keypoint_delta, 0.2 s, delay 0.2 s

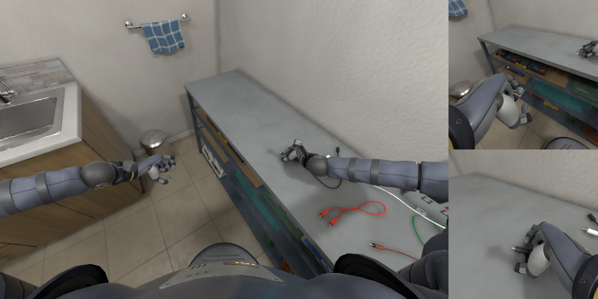R 293 593 437, -46 82 36, 61 0 79, 14, tips 17 27 106, 18 67 108, 6 44 71, -10 40 62, -22 40 56. L -194 506 280, 57 82 -8, -14 0 -99, 13, tips 17 -27 107, 17 -67 107, 7 -44 74, -10 -40 66, -22 -39 60. Base. Head -2 52. Camera 596, 0 79 62, 100 0 0

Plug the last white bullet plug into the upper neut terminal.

R510478493496500496502500503t500500500i500500500m500500503r500500503l500500503 L500500500499500496501500504t500500500i501500500m500500500r500500500l500500499 B500500500
